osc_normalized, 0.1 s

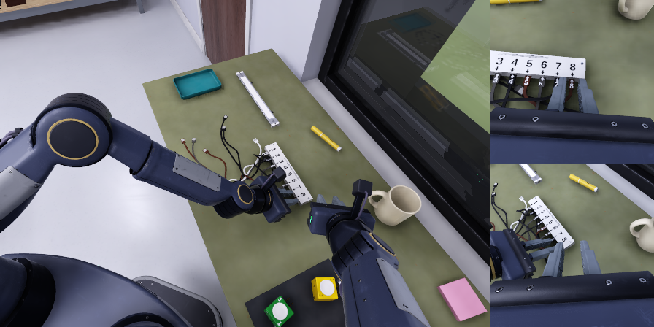R 469 -400 156, 72 16 -67, 21 -98 0, 24. L 510 -323 36, 55 -54 -64, -71 -71 0, 17. Camera 164 -292 702, 52 16 -84, 33 -94 3

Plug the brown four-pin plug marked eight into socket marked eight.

[0.000, 0.000, 0.000, 0.000, 0.000, 0.000, 0.56, -0.016, 0.082, 0.088, 0.000, 0.000, 0.000, 0.69]
